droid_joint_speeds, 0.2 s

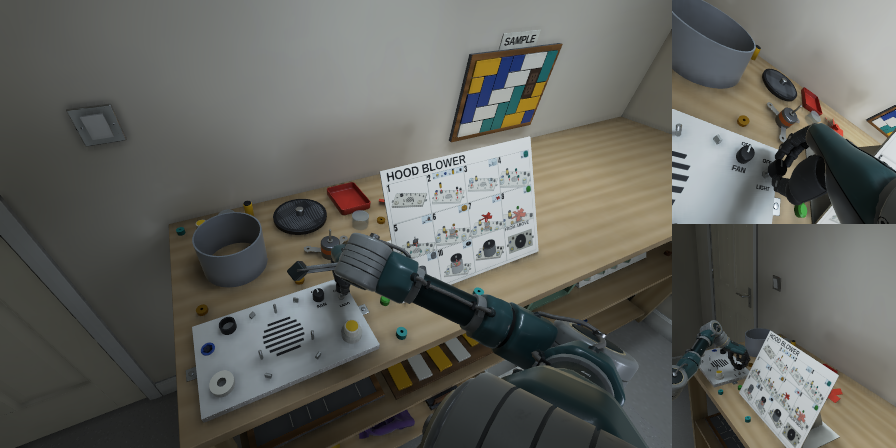R joints -17 53 13 127 21 -84 58, 412 -401 945, 3 -5 -100, 78 -62 6, 18, tips 15 31 124, 24 64 126, 6 63 125, -10 43 56, -22 42 51. Torso joints 761. Base. Head -46 40. Camera 110 -67 1492, 53 -55 -64, -72 -69 0

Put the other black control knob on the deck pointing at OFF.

[0.30, -0.05, -0.30, -0.05, -0.18, -0.36, 0.23, 0.97, 0.000, 0.000, 0.000, 0.000, 0.000, 0.000, 0.000, 0.000, 0.000, 0.000, 0.000, 0.000, 0.000, 0.000, 0.000, 0.000, 0.000, 0.000, 0.00, 0.00, 0.00]
